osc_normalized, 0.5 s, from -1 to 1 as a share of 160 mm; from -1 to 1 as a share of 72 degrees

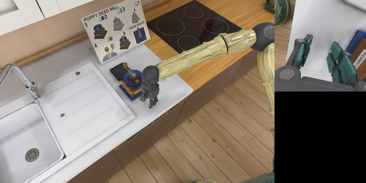R 728 -172 39, -1 -1 -100, 98 -19 -1, 47. Camera 469 263 908, 34 -43 -84, -78 -62 0

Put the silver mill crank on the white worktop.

[0.172, -0.035, 0.566, -0.008, -0.002, -0.544, 0.17]
